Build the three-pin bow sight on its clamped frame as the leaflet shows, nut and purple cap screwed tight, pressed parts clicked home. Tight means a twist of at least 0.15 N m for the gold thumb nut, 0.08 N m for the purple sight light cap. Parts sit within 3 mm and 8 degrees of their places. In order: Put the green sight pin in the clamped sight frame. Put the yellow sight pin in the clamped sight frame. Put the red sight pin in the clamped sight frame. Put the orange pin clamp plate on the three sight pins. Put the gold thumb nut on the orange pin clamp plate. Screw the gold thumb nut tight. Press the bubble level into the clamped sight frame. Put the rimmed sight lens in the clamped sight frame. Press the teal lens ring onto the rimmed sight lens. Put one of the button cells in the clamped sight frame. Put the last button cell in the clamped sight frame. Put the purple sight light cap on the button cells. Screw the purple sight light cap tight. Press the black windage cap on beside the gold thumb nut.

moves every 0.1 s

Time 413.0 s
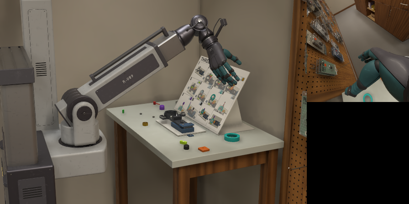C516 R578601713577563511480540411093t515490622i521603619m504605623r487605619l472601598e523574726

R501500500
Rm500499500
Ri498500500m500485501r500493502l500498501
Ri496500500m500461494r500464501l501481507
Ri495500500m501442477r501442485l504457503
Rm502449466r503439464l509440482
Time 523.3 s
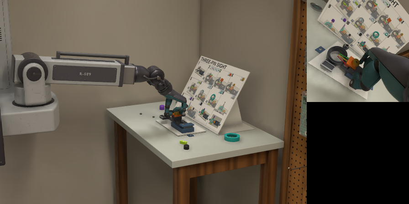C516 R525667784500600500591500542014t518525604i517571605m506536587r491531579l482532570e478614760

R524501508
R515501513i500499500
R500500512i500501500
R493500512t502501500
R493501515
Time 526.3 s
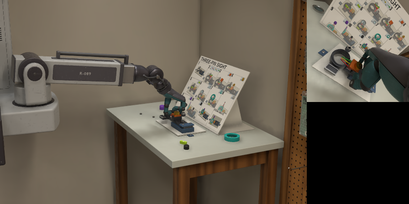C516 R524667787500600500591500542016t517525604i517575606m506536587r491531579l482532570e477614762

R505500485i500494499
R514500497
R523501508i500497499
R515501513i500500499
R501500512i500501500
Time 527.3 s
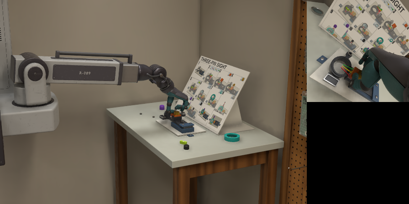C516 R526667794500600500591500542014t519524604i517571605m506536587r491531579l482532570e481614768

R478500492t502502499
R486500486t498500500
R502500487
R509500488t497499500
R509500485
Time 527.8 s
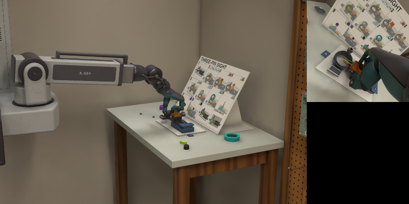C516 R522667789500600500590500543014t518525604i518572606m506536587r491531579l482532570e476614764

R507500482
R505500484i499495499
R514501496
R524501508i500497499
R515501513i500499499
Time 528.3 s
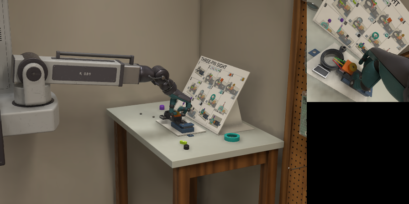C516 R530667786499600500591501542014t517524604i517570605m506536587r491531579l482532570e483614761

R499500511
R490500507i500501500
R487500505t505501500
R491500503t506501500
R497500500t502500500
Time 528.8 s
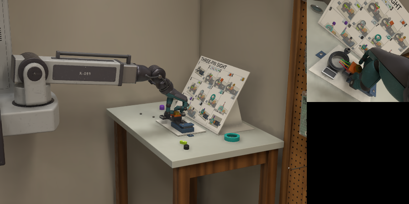C516 R526667789500600500591500542014t518525604i517571605m506536587r491531579l482532570e480614764

hold
Rt499500500
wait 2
R497500495
R494500490
R496500486
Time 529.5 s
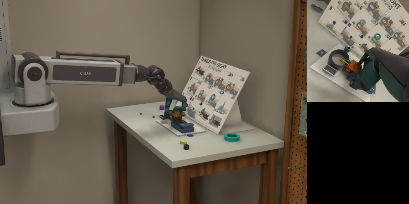C516 R524667787500600500591500542015t517525604i517573606m506536587r491531579l482532570e478614762

R502500487i500498500
R514500497i500496499
R524501508
R515501513
R499500511
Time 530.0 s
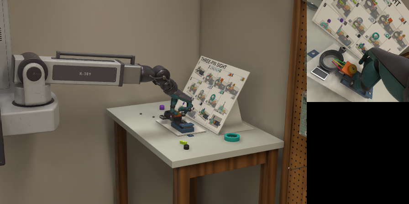C516 R530667787499600500591501542015t515523604i517571605m506536587r491531579l482532570e484614762

R489500507
R487500505t505501500
R491500503t505501500
Rt501500500
hold
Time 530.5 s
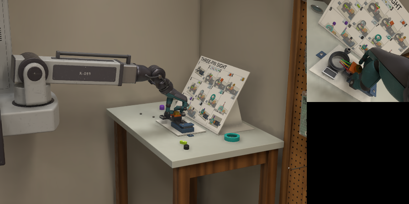C516 R526667789500600500591500542014t518524604i517571605m506536587r491531579l482532570e479614764

hold
Rt500503500i501497500
Rt500505500i501495500
hold
Rt500503500i500495500
Rt500502500i500495499
Rt500501499i500496498m500500499r500500499
Rt501508496i502490494m500499496r500499496l501499498
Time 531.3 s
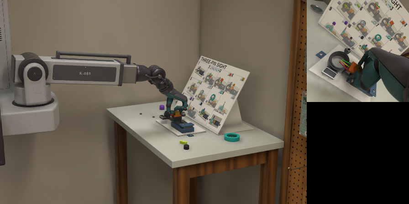C516 R526667789500600500591500542007t518529604i518565605m506536586r491531578l482532570e479614764

Rt501515492i503484490m500498496l502499496
Rt502517491i504483489m500498496r500499496
Rt502519491i504481489m500498496r500499496l502500496
Rm500498496r500499496l501499496
Rm500499496r500499496l501499496
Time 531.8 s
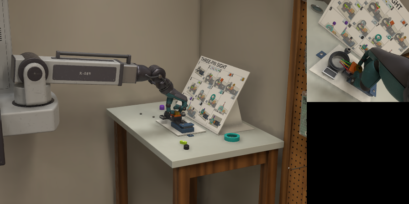C516 R526667789499600500591501542004t517529604i518564605m506533580r492529573l483531563e480614764

Rm500499496r500499496l501499496
R501500499500504499500t502519490m500499496r500499496l501500496
R501500499500511499500m500499496r500499496
R501500499501517499500m500499496r500499496l500500498
R501500499501519500500
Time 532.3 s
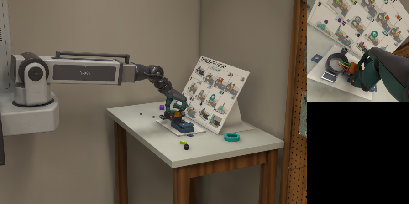C516 R526667789500600500597500525003t516530604i519564605m507532574r492528567l484530558e478614767

R500500499500519500500t504519489m500500497r500500497l500501499
R500500499500518499500t504517491i503483490r500500497l500501499
R500500499500518499500t504514492i502486492m500501498
R500500499500519500500t505516491i503485491m500501498r500501497
R500500499500519500500t505518490i504483490
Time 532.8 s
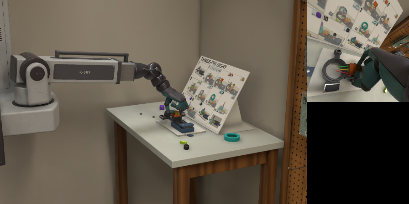C516 R525667788500600500600500490003t516530604i524563605m507533570r492528564l483531556e476614774

R500500500500518499500t505519489i502482488
R501500501500518500500t505519489
R500500500500519500500i504482489
R500500499499519500500
R500501499499519500500
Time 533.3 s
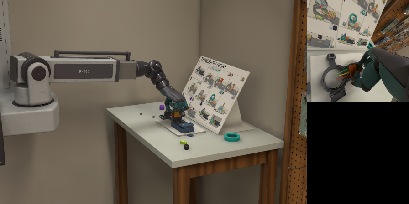C516 R525667789500600500590500457003t515530605i518564605m507533570r492529564l483531556e477614783

R500501500500519500500
R500500500500519500500
R500500499500519500500
R500501499499519499500
R500501499499516499500
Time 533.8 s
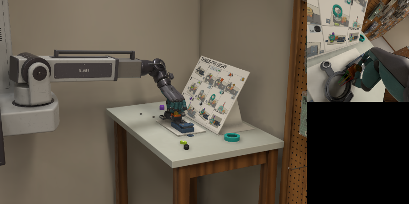C516 R525667789500600500571500430003t513531604i518564605m507533570r492529564l483531556e482614791

R500501499500511500500
R500501499500508500500t509519488i504482489
R500501499500507500500
R502501501500507500500
R503500501500507500500
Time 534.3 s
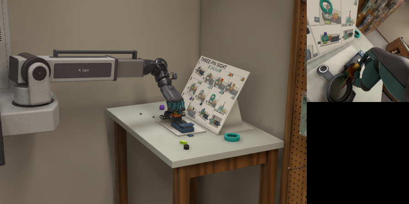C516 R524667788500600500561501421003t515531604i518564605m507533570r492529564l483531556e485615794

R503500501499505500500
hold
hold
R501500500
hold
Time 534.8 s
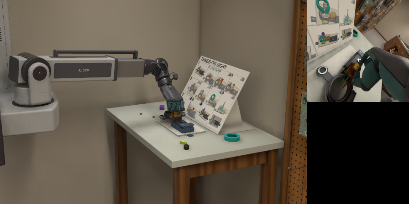C516 R524667788500600500557500418003t516531605i518564605m507533570r492529564l483531556e485615794

R502500500
hold
R501500499
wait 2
R502500500
Rt505519490i503483491
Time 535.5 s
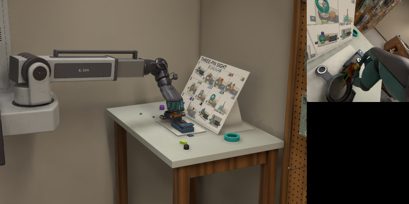C516 R524667788500600500557500418003t517531605i518564605m507533570r492529564l483531556e485615794

Rt503509495i502492496r500500499
Rt499500500i499500500r500500499
Rt499499500r499500500
Ri499501500r499500500
Rt501498500i499501500r500500499
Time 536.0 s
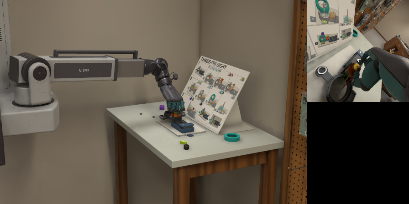C516 R524667788500600500557500418005t516529605i519566606m507533570r492529564l483531556e485615794

Rt501498500i499501500r500500499
Rt500494500i498505500m500500502r500500501l500500502
Rt500495500i498506500m500501508r500500505l500500506
Rt500497499i499504499m500501511r499502509l500500509
Rt500500499m500502511l500501510
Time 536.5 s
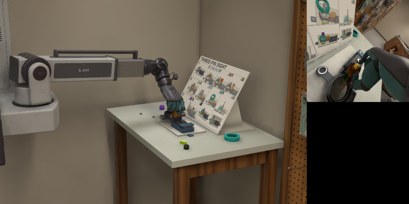C516 R524667788500600500557500418014t517524604i517572605m507533579r492529572l483531563e485615794

R502500500501494500500i500499500m500503508r500501505l500501505
R504500501501485500500m500501503r500501503l500501504
R503500501500478500500m500501503r500501503
R502500500500473500500m500501503
R501500499500471500500l500501502
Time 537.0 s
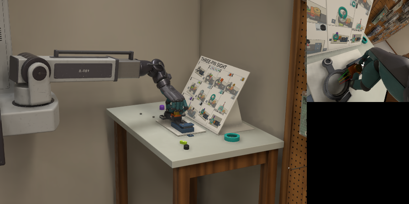C516 R525667789499600500579500439014t517524604i517571606m507535585r492531577l482532568e481615789

R501500499501470500500
R502500499501469499500l500500502
R501500499501469499500
R501500499501470500500
R501500499501470500500
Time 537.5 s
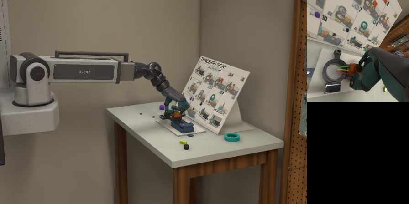C516 R525667789500600500600500497014t517524604i517571606m507536587r491531578l482532570e476614775

R501500499501470500500
R501501498501470500500
R502500498501475500500
R502500499501482500500
R501500500501489500500
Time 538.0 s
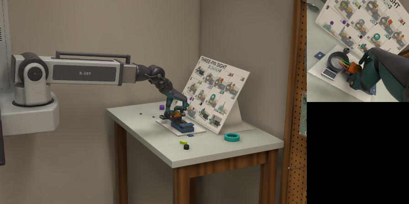C516 R526667789500600500592500540014t517524604i517571606m507536587r491531578l482532570e479614765

R501501499500495500500
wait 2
Ri500499500
Rt501504500i501496500
Rt501505500i501495499
Ri501495499
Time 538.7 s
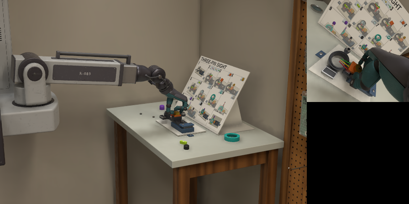C516 R526667789500600500591500542010t517527604i518568605m507536587r491531578l482532570e479614764

Rt500503500i500495499
Rt500498500i500498500
Rt500504498i501493497m500499498r500499498l501500499
Rt501512494i503487492m500498496r500499496l501499497
Rt502518492i504482489m500498496l502499496
Rm500498496r500499496l502499496
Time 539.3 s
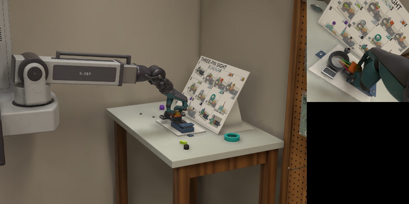C516 R526667789500600500591500542005t518529603i519564604m507535584r492531576l482531568e479614764

Rt502519491i504481489m500498496r500499496l502500496
Rm500499496r500499496l501499496
Rm500499496r500499496l501499496
R501500500m500499496r500499496l500499496
R501500500501502500500m500499496r500499496
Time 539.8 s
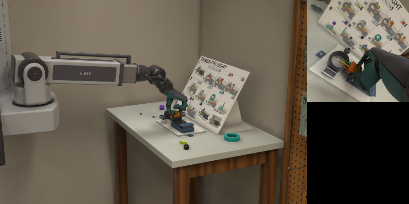C516 R526667789500600499591500542003t517530604i518564605m507532577r492529570l484530560e480614764

R501500499501508500500m500499496r500499496
R500500499500514499500m500500496r500499496l500501499
R500500499500518499500
R500501499500519500500
R501501499500519500500m500500497r500500497l501501499
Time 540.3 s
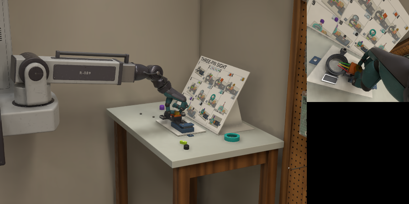C516 R526667789500600500598500522003t514530604i518564605m507532572r492528566l483530558e477614769

R501500498500518499500
R501500498500514499500t508519490
R500501499500509500500
R500501500500507500500
R500501500500507500500
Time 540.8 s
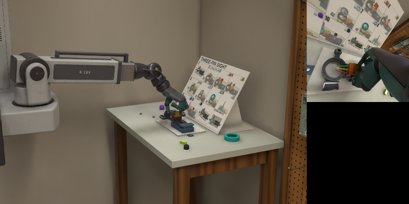C516 R526667788500600500600500496002t514530605i518563605m507532570r492528565l484531556e476614774

R500501500500506499500
R500501500500507499500
R500501501500512500500t508519489i504482489r500501498
R500501501500516500500
R500501500500513500500
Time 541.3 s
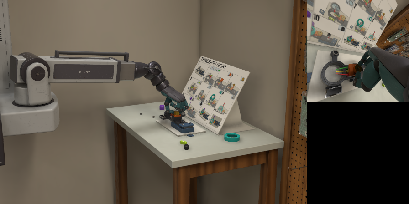C516 R525667788500600500597500478002t512531604i518564605m507532570r492529564l484531556e476614778

R500501500500509500500
R500501501500507500500
R501501503500507500500
R501501503500507500500
R502501503500507499500t509519489l500500501
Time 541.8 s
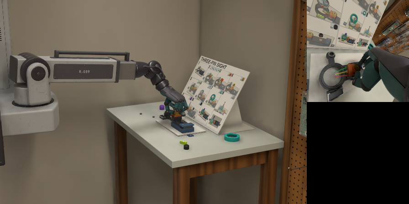C516 R525667788500600500594500465002t514531604i518563605m507532570r493529564l484531556e477614781

R502501504499511500500
R501501504499516500500
R502501504500519500500
R502501504500519500500
R503501505500518500500t506517490i504482488
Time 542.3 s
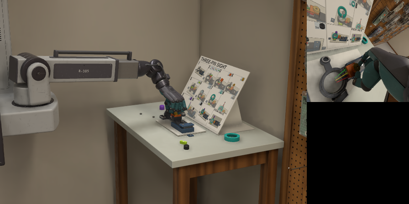C516 R524667787500600500581500442001t513531604i518562605m507532570r493529564l483531556e480615787

R503500506500518500500
R504500505499519500500
R503500505499518500500
R503501504499511500500
hold
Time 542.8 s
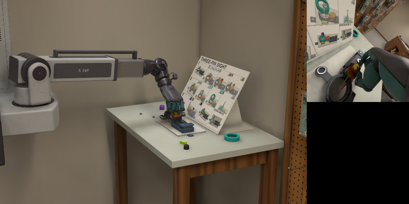C516 R524667788500600500558500419000t509533604i519562605m507532570r493529564l483531556e485615794

hold
R501501500500500500500
hold
hold
Rt508515491i503485490
